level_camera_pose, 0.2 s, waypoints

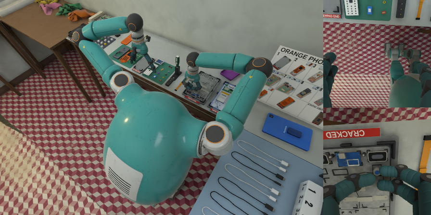R 130 814 693, 4 100 5, -81 0 59, 3, tips 0 -11 130, 12 11 132, -12 7 130. L -140 628 713, 0 100 0, 80 0 -59, 126, tips 0 75 145, 12 -74 147, -12 -74 147. Base. Camera 827, -5 82 57, 100 6 0
R533703423504600505419500559003t500500500i500500500m500500500 L465657428500600500580500441126t500500500i500500500m500500500 B500500500

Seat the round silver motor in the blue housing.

R535701422504600505419500559000t500503498i500496498
